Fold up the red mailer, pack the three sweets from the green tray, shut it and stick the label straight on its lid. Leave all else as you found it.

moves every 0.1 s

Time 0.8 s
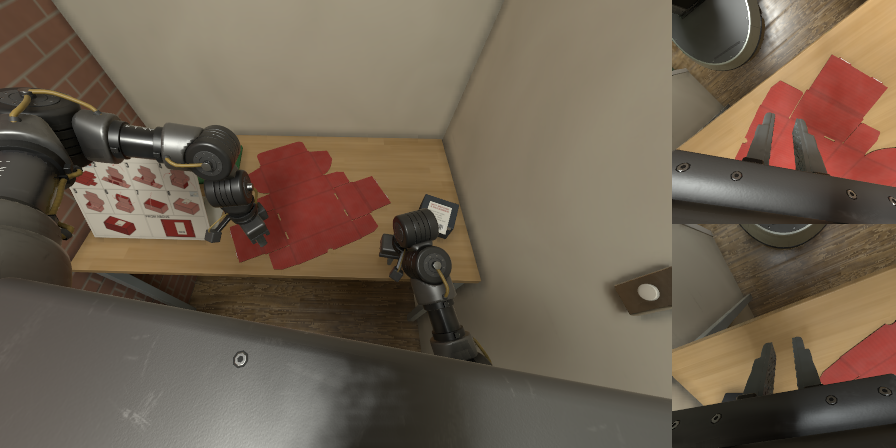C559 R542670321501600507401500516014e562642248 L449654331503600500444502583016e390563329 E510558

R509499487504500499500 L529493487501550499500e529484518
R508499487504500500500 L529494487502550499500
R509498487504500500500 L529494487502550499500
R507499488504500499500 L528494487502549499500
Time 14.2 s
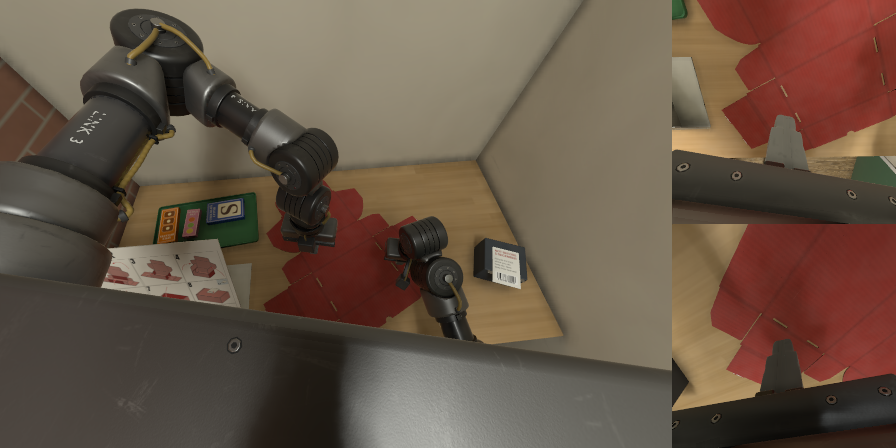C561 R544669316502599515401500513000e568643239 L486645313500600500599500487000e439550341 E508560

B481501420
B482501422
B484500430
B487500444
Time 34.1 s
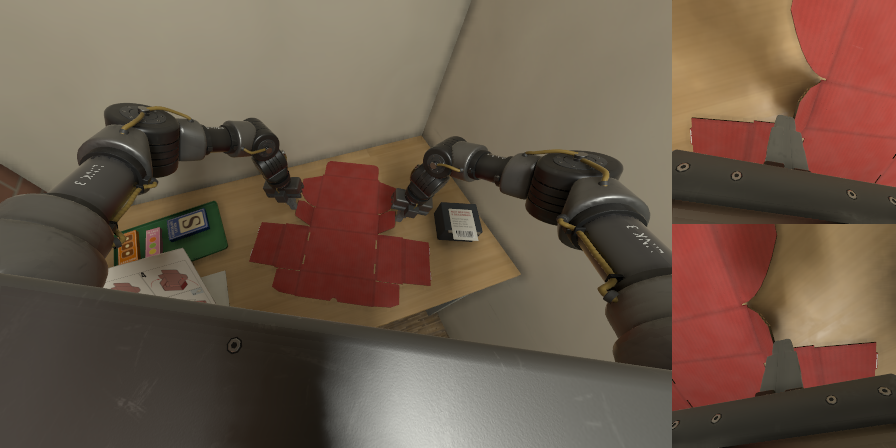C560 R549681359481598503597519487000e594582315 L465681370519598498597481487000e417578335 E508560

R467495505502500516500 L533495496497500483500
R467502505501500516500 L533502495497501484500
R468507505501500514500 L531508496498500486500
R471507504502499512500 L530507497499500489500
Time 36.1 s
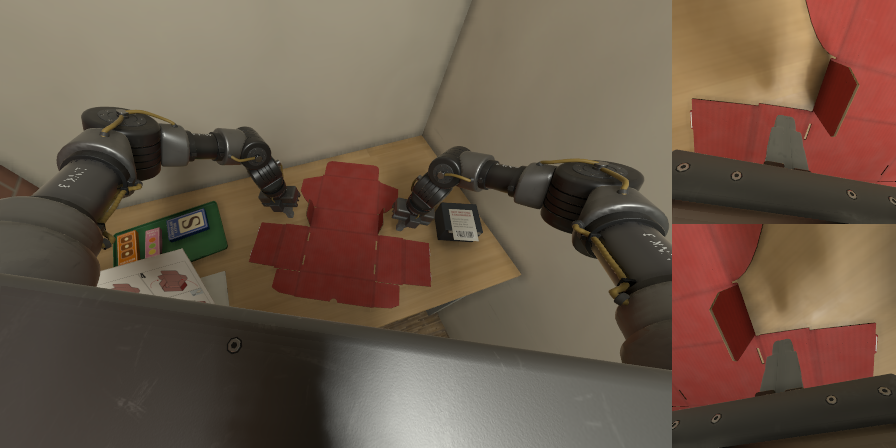C561 R552682347485599502598515487000e601584311 L460682359516599498598484487000e409578332 E508560

R513509445499500491500e520504489 L472509450501500509500
R505510443499500493500 L480511446501500507500
R500512442498500494500 L484511444500500506500
R499512442498500495500 L485512444500500505500
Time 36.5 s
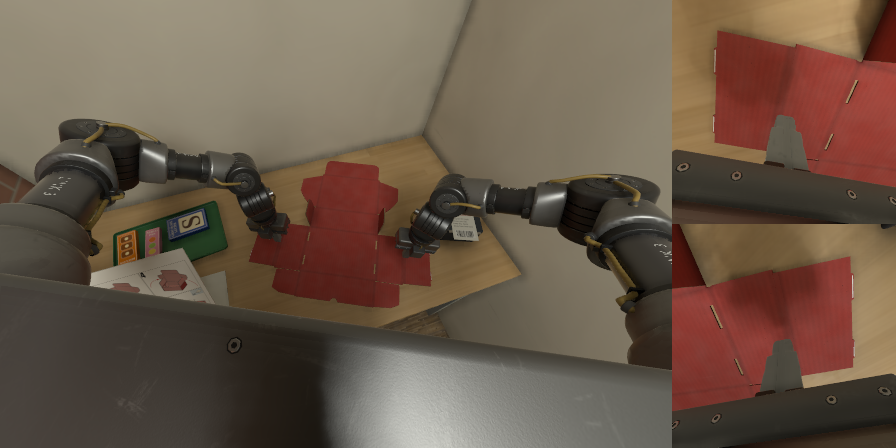C561 R554686328494600501599506487000e608587306 L452686341507600499599493487000e400580328 E508560

R499512442499500495500 L485512444500500505500e489511490
R499512442499500495500 L485512444500500505500
R497514450 L489513452
R496515459 L492515459
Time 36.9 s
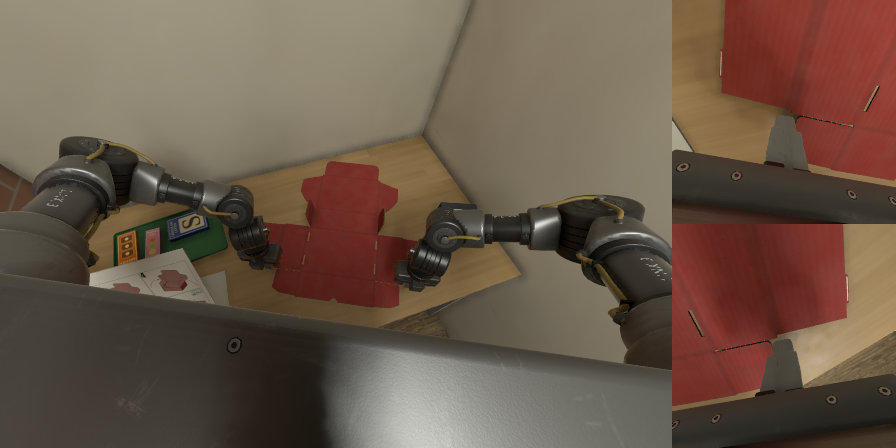C561 R554692304500600500599500487000e608594302 L447692318500600500599500487000e395586324 E508560

R497510477 L497511477500500500500
hold
R500501499 L500501500
hold
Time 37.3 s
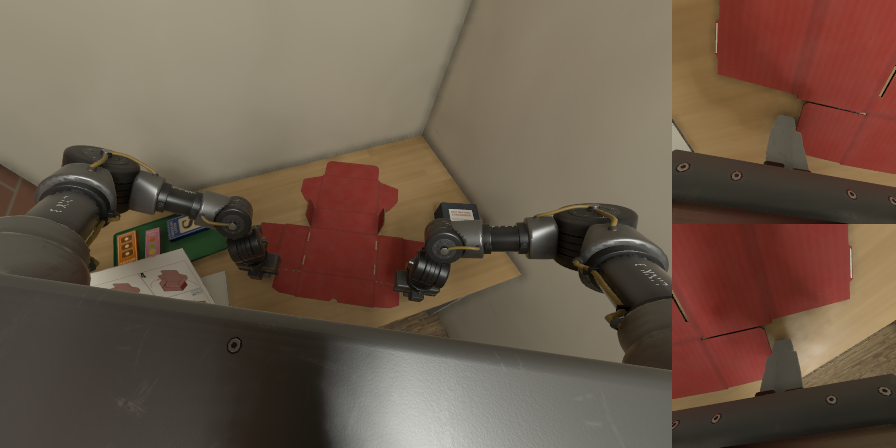C561 R553694299500600500599500487000e609597299 L446694313501600500599499487000e395589321 E508560

hold
R499504499 L500504498
R499508498 L501507497
R498508498 L502508497
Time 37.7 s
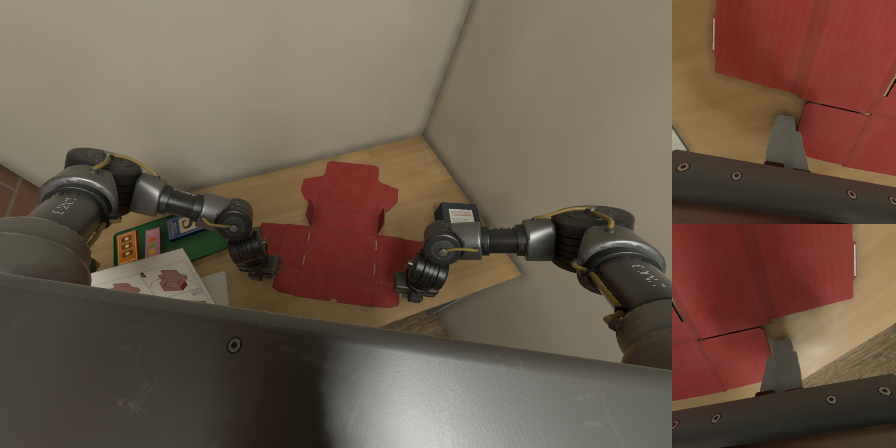C561 R553695299500600500599500487000e608598299 L446695313500600500599499487000e395590321 E508560

R497505499 L504505498
R496502500 L504502499
R495501500 L505501499
R495500501 L505500500
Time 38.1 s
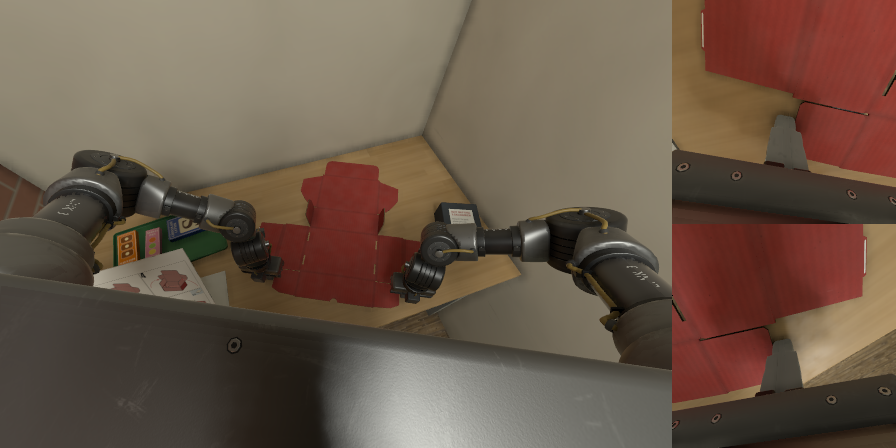C561 R551696299500600500599500487000e607599299 L448696312501600500599499487000e396591321 E508560

R495500501 L505500499
L504499500
R497499500 L503498500500500500500
R497495500 L503495500
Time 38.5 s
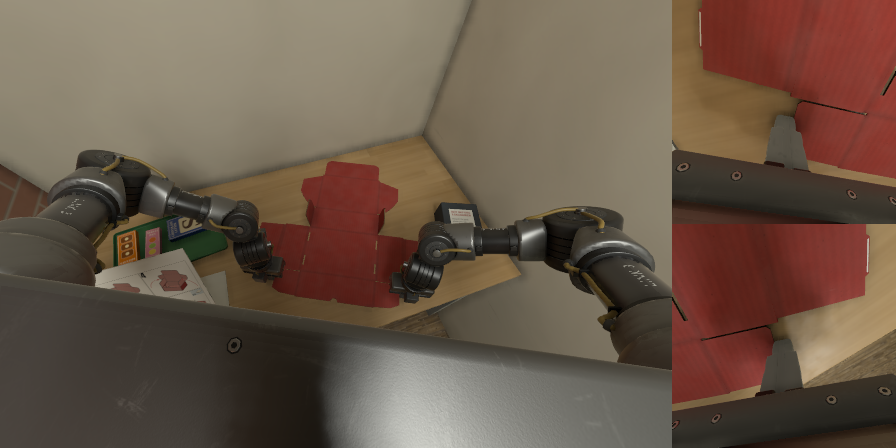C561 R551696299501600500599499487000e606599300 L448696312500600500599500487000e398592322 E508560

R496491500 L503491500
R495487501 L505487499
R494485501 L506485499
R491482502501500505500 L509482499499500495500
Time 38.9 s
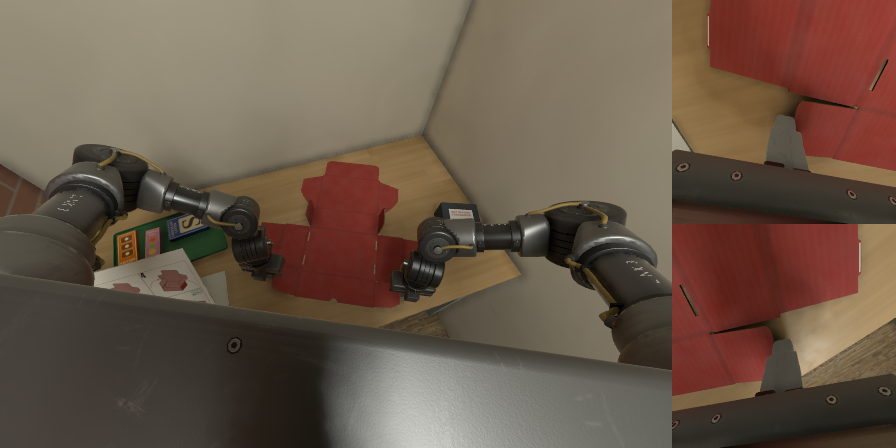C561 R550692299501600500599499487000e605597301 L449692312499600500599501487000e398589323 E508560

R488479502502500509500 L512479498499500491500
R483477503502500512500 L517478498499500488500
R479478503502500514500e517491495 L521479497498500487500e482489495
R474483503502500515500 L526483496497500485500e485494494
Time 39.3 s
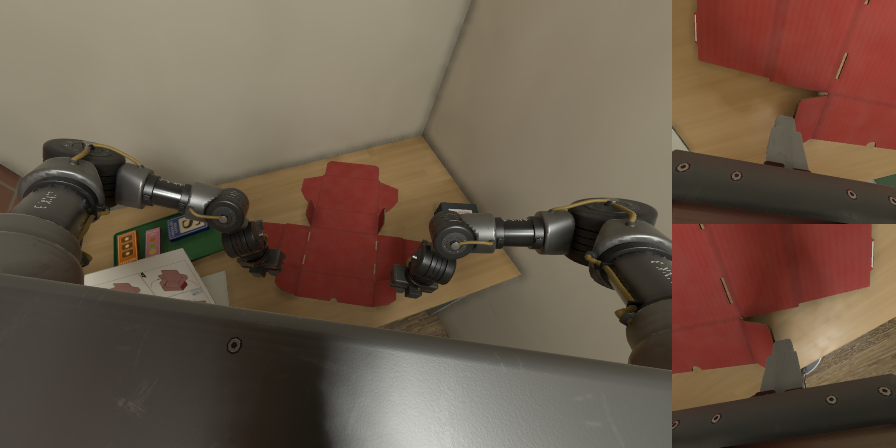C561 R546684300489599502599511487000e611594300 L453684312511599499598488487000e391585322 E508560

R470488504502500516500 L530487495497500484500e486499492
R467494504502500517500 L534494495498500483500e489507490
R468499506502500516500 L533500495498500484500
R470502505502500514500 L532504496498500486500
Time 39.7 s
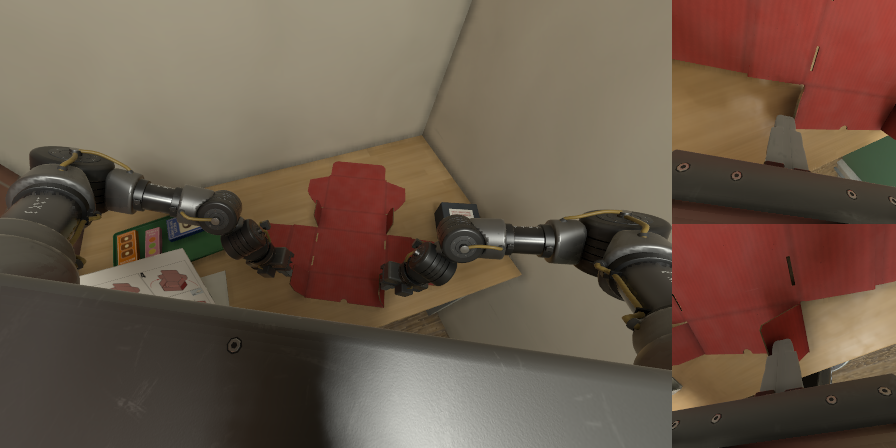C561 R532681301466594504593534488000e616596295 L467680310534594495593466488000e387586318 E508560

R471505505502500511500 L529506496498500488500
R474510503501500507500 L527511496
R476515503 L525517496
R481517503 L521518498500500499500
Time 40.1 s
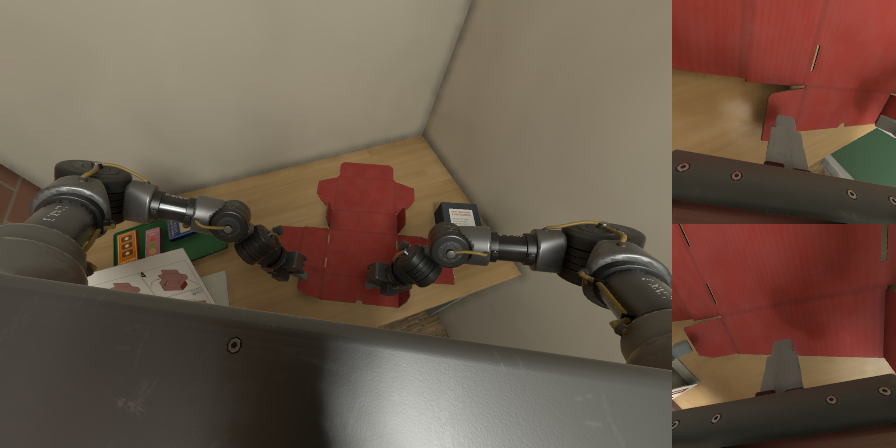C561 R522685303459591505590542488000e612602294 L477685309542591494590458488000e391592317 E508560

R485518503 L516517498
R488518501 L512518498
R489517500 L510517497
R492513501 L507513498
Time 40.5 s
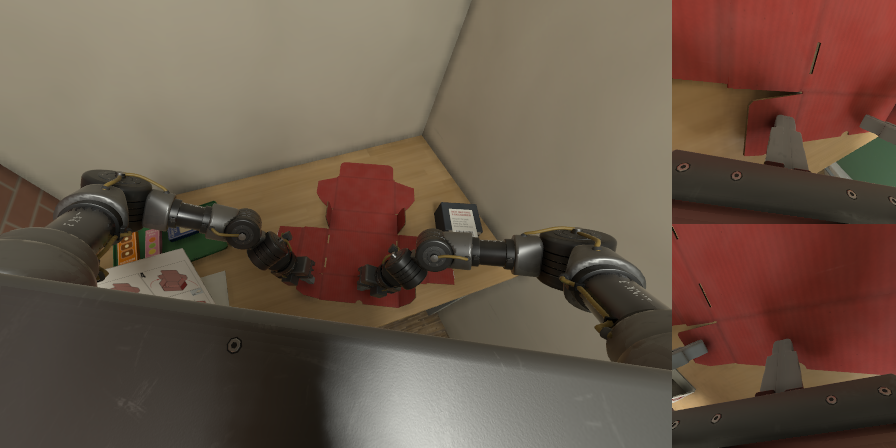C561 R518691303458591505590542488000e606607294 L481691308542591494590458488000e396598317 E508560

R498506500 L502506500
R512487499 L489488503501500501500
R528470496500500497500 L473471505501500503500
R544467495499500491500e526468509 L457467506501500509500e476464508
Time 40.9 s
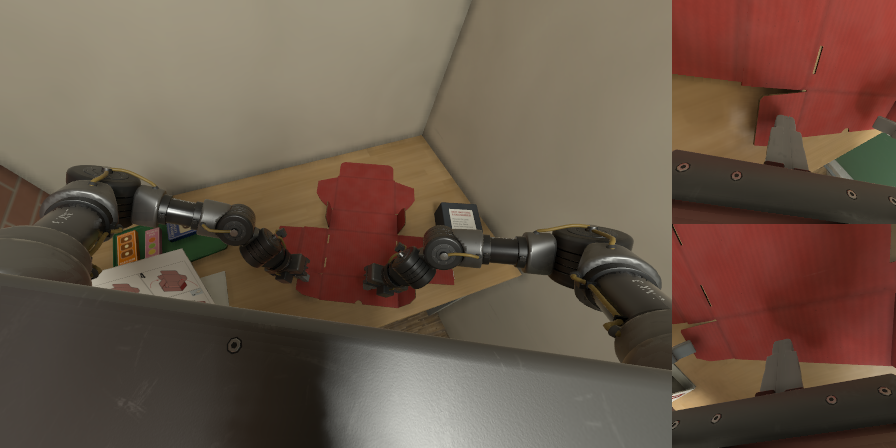C561 R524686303461592505591540488000e610604293 L475686309540592495591460488000e393595317 E508560

R551477493498500486500e518467513 L448476507502500514500e483465510
R557488500498500484500 L445488515502500516500
R559496507498500486500 L445496523501500514500
R561501513498500488500 L446501529501500512500
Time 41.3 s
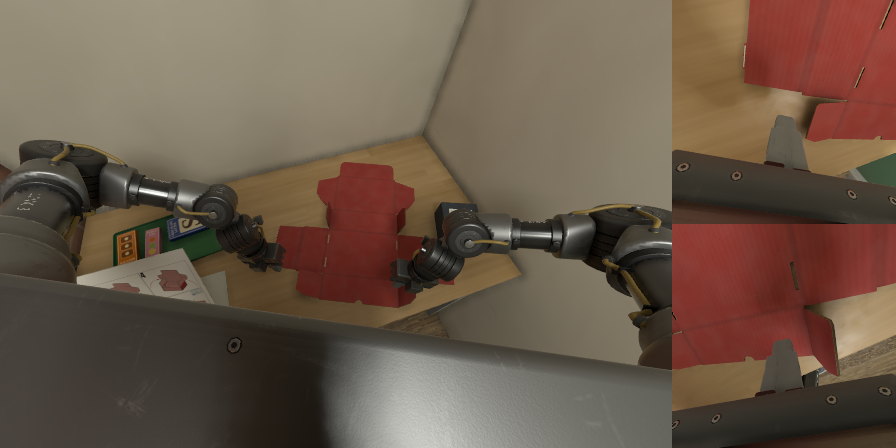C561 R546681303479598503597522488000e617593296 L454681315522598497597478487000e386583319 E508560

R559504515498500489500 L448503531501500511500
R556508520498500490500 L453508534501500510500
R553512525498500490500 L456512540502500510500
R550516530498500491500 L460516542501500509500
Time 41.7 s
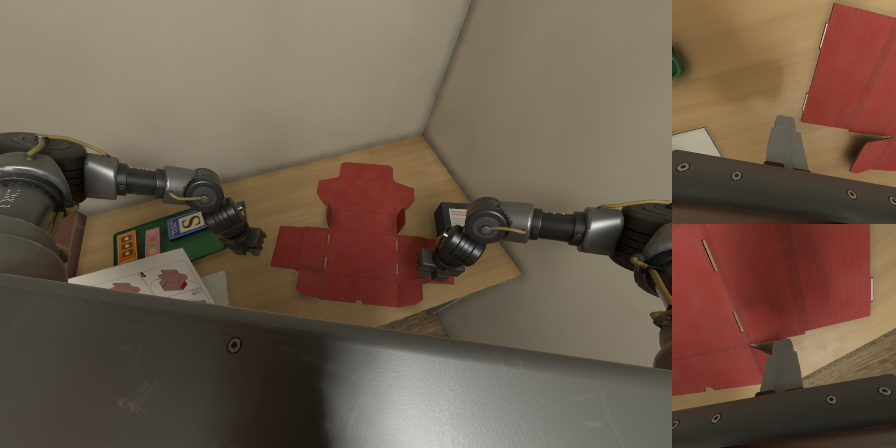C561 R567685313492600501599508487000e624587295 L436685330508600499599492487000e382578319 E508560

R546518532499500491500 L464518544501500508500e511499508
R536521530500500493500 L474521539501500507500
R524521526500500496500 L484521532
R512515516500500498500 L494514517501500502500
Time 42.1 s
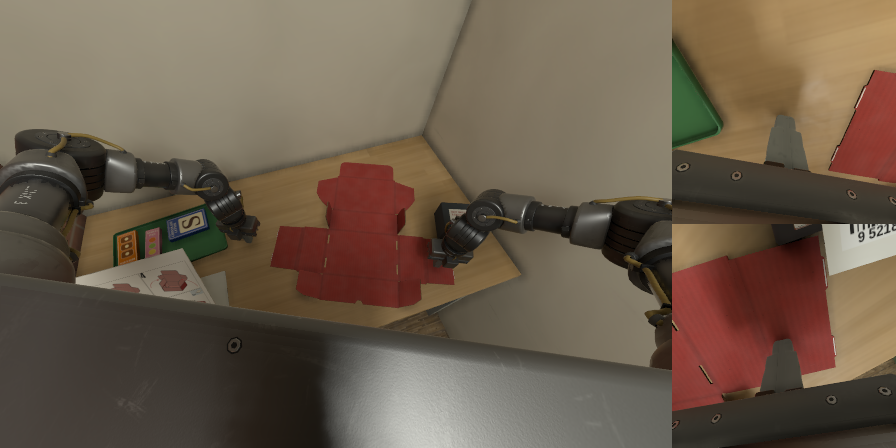C561 R580693323499600500599501487000e622587295 L426693343501600499599499487000e387580321 E508560

L498506507
hold
hold
hold
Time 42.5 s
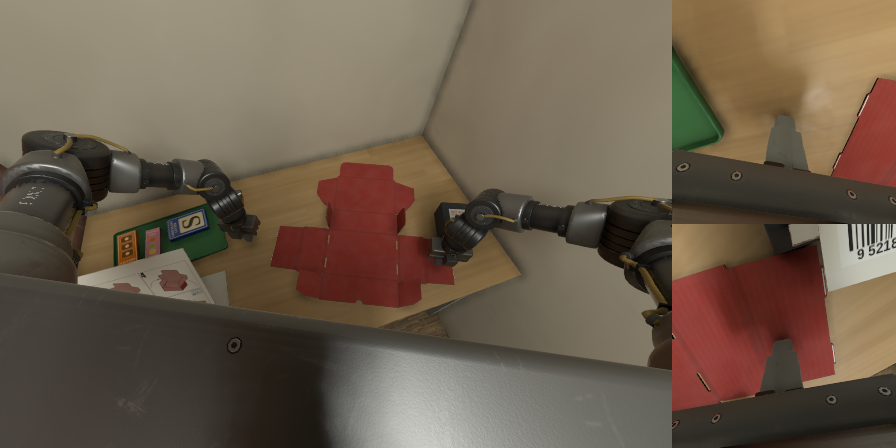C561 R581694324500600500599500487000e622588296 L426693344500600500599500487000e388581322 E508560

hold
R514494501500500501500 L498488500500499498500
R529488501500499503500 L496474500499498495500
R544482501501499504500e533476481 L494461500499498492500
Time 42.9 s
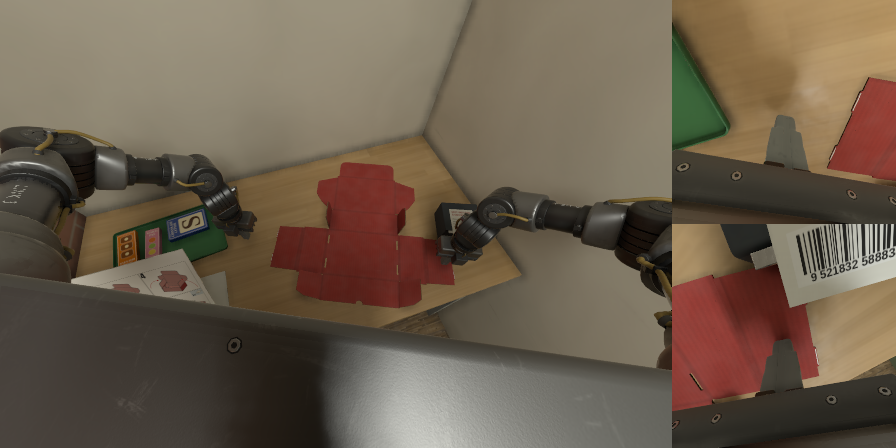C561 R588691324498600500599502488000e626586293 L425687344505600499599495489000e385578320 E508560

R549480501501499505500e533475479 L494459499499498491500
R552479502501499505500 L495472500499498493500
R552479503500498505500 L498488501
R553479503500498504500
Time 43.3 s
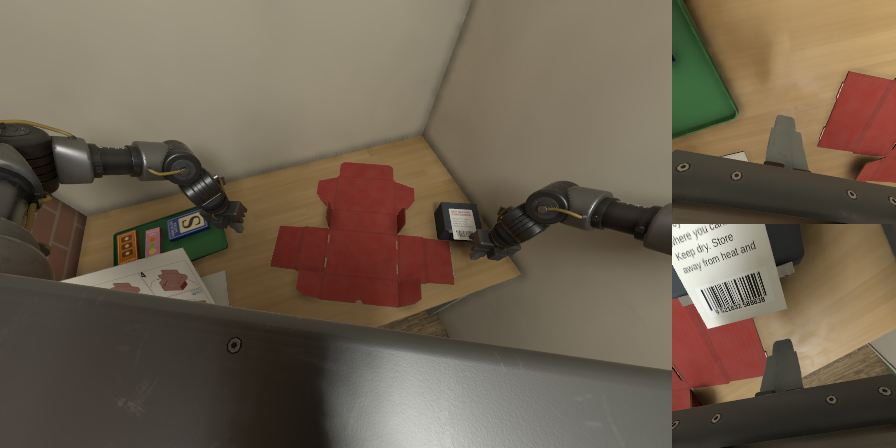C561 R608682326491600501599509490000e638576285 L424678345512599499599488491000e376571317 E508560

R548480502500499504500 L502500499
R523485495501500504500 L509499491500500499500
R492491488501500503500 L519496482
R467494482500499503500 L529495472500500497500
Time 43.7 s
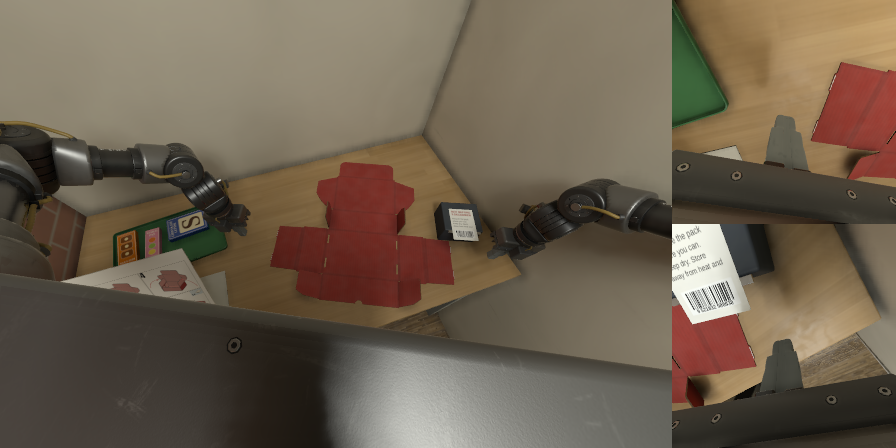C561 R613677323487599502599514491000e644571278 L428677340513599499599487491000e376571316 E508560

R459494479500500502500 L534494468500500497500
R456494477500500503500 L537494465499500496500e506503504
R457494477500500503500 L539492465499500496500
R458494477500500504500 L539492465499500496500
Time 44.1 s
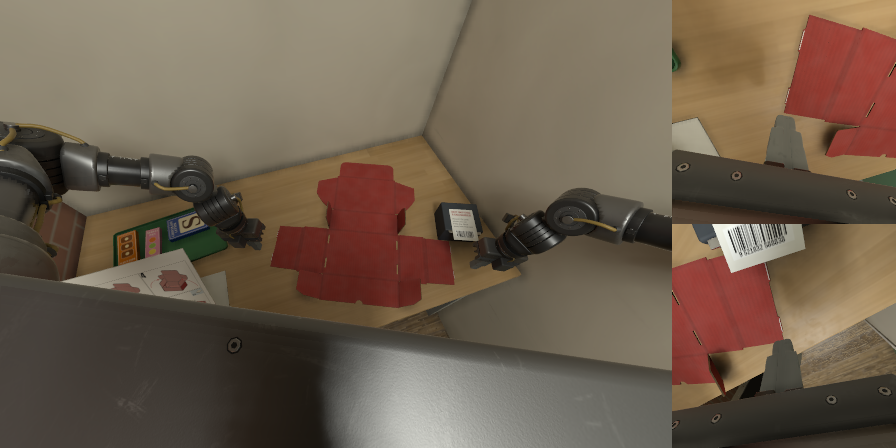C561 R599675315483599502598517491000e645572276 L441675328518598498598482491000e379573318 E508560

R457494477500500504500 L538492465500500497500
R456494477500500503500 L538493465500500497500
R456493477500500503500e493506508 L536495466499500496500
R457494477500500503500e492506510 L530507473499500496500
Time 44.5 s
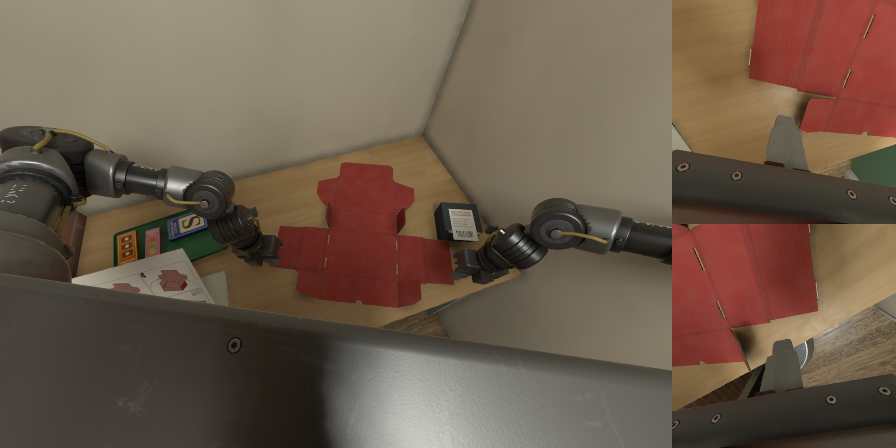C561 R580672305479598502597521491000e643575278 L458672314523597498597477491000e385578321 E508560

R459497478500500504500 L523522482499500495500
R469514486500500505500 L515538490500501495500
R479530494501500506500 L509545496500500495500
R488537499501500505500 L506543499500500496500
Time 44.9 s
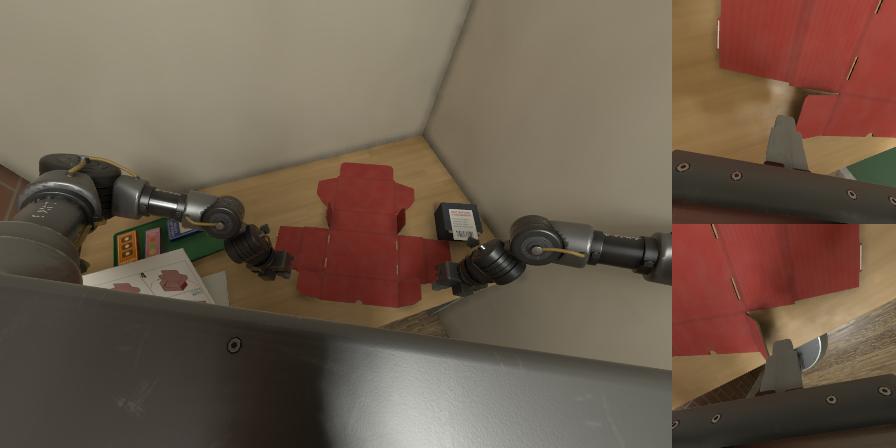C561 R569679300472596502596528491000e640582279 L464687310529596497595471491000e388589318 E508560

R492531501501500504500 L506534501500500497500e505519492
R491519502500500503500 L509520500
R487507502 L513507499
R488498501 L514493498
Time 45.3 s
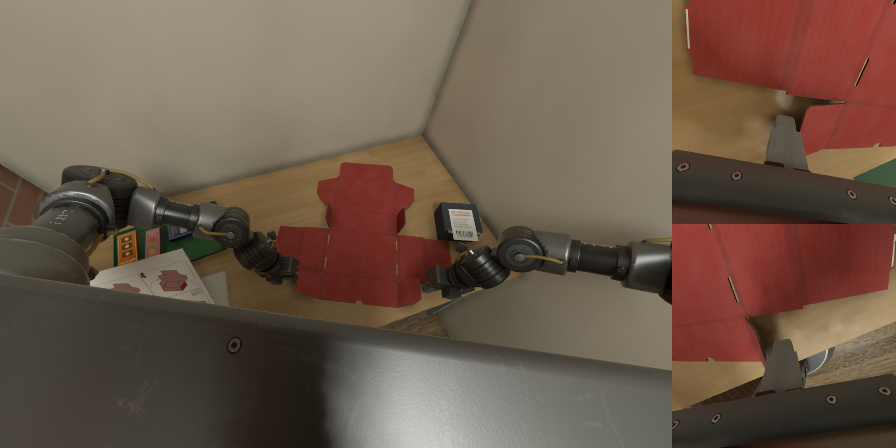C561 R564686301469595502595531491000e636588279 L468693309531595497595469491000e391595316 E508560

R492496500 L511485499
R495495500 L510480499
R495496501 L512481499
R495496501 L515483498
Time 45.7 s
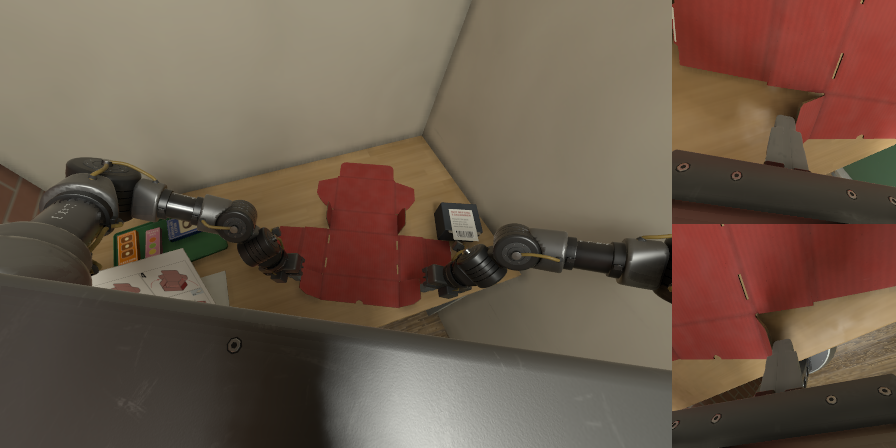C561 R562684301469595503595531491000e636588281 L472686309531595497595469491000e394593319 E508560

R494496501 L516484498
R489492501500500497500 L519485498500500503500
R483489501500500496500 L521487498500500504500
R476492502500500501500 L525491498500500498500
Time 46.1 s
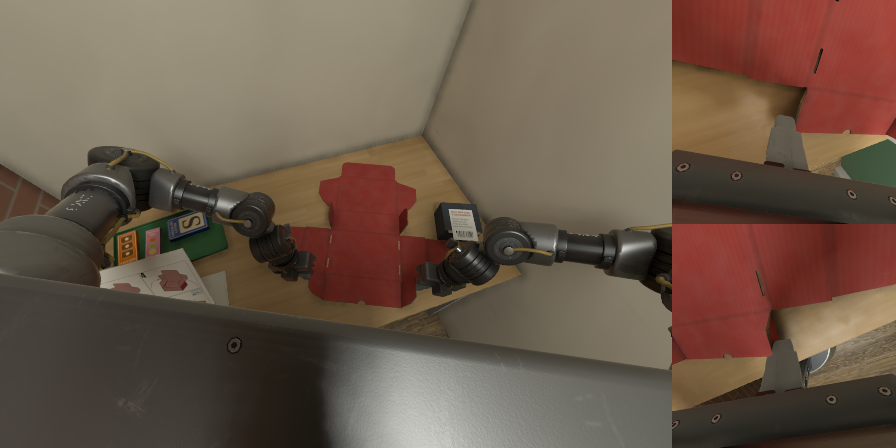C561 R557681301472596503596528491000e632588285 L480681308528596497596472491000e403591324 E508560

R472497503501500509500 L528497497499500491500
R471503503501500512500e497511496 L528503496499500488500e498512493
R471506503502500511500e495512497 L528506497499500489500e502514493
R473511502501500507500 L527511497499500493500
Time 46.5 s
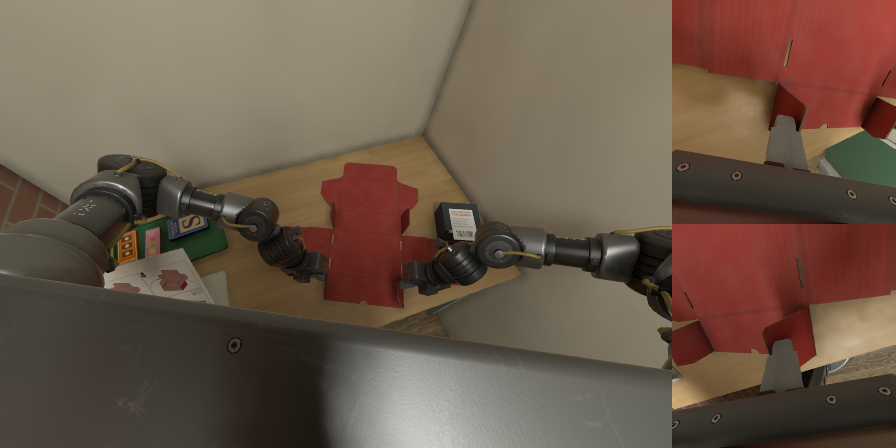C561 R547681302461592504591540492000e630592285 L490681308540592496591460491000e404595323 E508560

R476514502 L524515498
R481516503 L520517498
R484518502 L516517499
R487518501 L513518498
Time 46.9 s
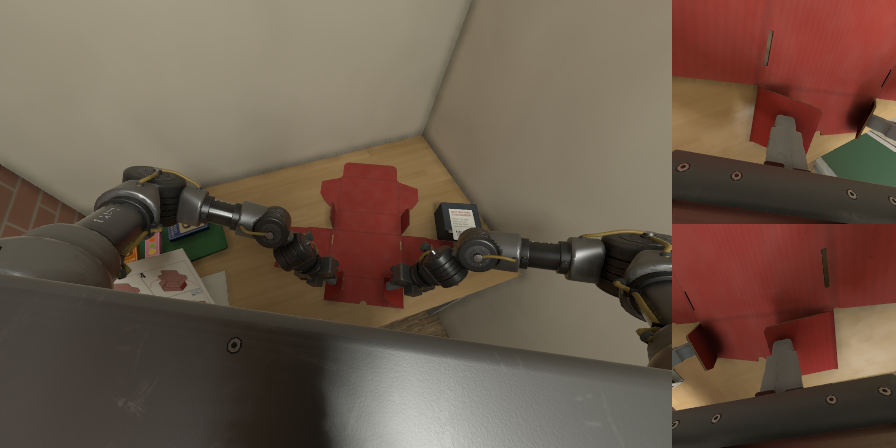C561 R538689303458591504590542492000e623598287 L498688307542591496590458492000e411601322 E508560

R489517500 L510518499
R492514501 L507515499
R498507500 L501507500
R512488499500500499500 L488488501501500501500
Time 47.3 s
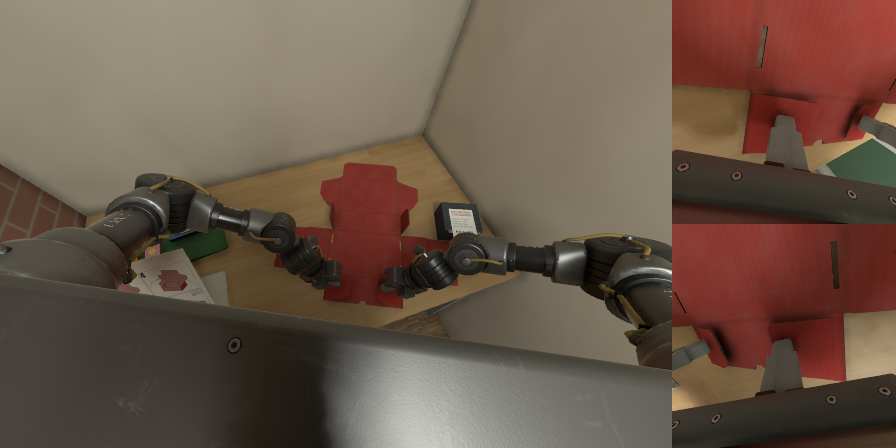C561 R536693303458591504590542492000e620602287 L501693306542591496590458492000e414604320 E508560

R527471497500500497500 L473470502501500503500
R543467497499500491500 L457467505501500509500e478467515
R552476495498500486500 L448476506501500514500e486466516
R558487502498500484500 L444488514501500516500
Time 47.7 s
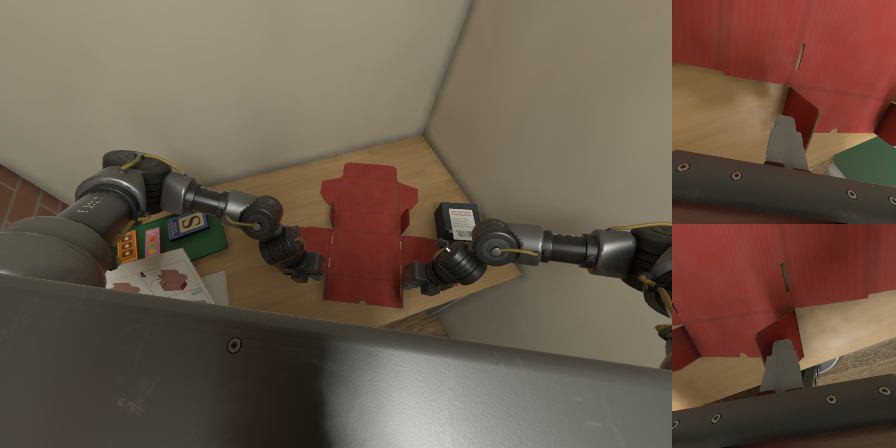C561 R553682302470595503595530491000e629591287 L483682308530595498595470491000e407594325 E508560

R559496509498500486500 L445496521501500514500
R559501515498500488500e514478498 L446501527501500512500
R559503518499500489500e513480497 L446503530501500511500
R554507523499500490500 L450507533501500510500
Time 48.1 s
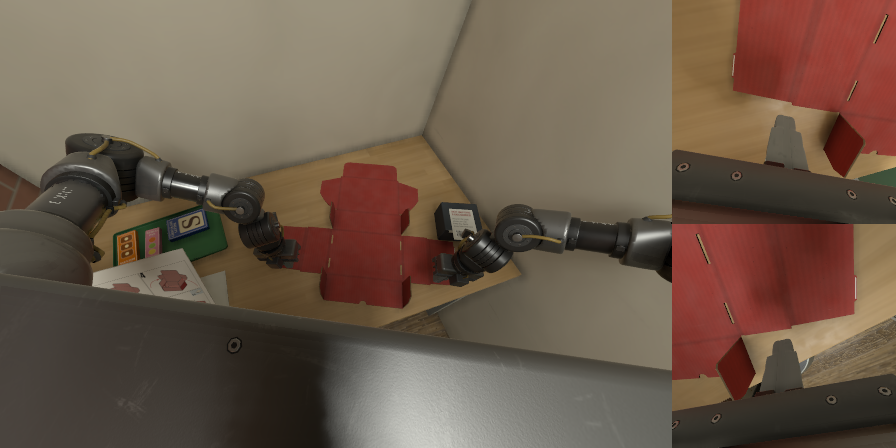C561 R576682308485599502598515491000e634582286 L462682319515599499598485491000e399585325 E508560

R552512527499500490500 L454512537501500510500
R549516532499500491500 L459516541501500509500
R546519533499500491500 L463519542501500509500
R535521531499500493500 L472521538500500507500
